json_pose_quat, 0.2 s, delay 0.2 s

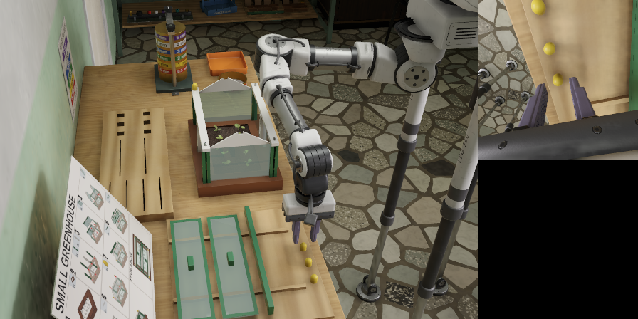R 583 295 53, 1 0 -100, 100 -2 1, 32. Base. Camera 906 1211 1013, -14 -78 -61, -99 17 1
{"arm": {"position": [0.583, 0.295, 0.053], "rotation": [0.002, 0.713, 0.701, 0.003], "gripper": 0.032}, "base": [0.000, 0.000, 0.000]}

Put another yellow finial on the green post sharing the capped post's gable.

{"arm": {"position": [0.583, 0.295, 0.037]}}
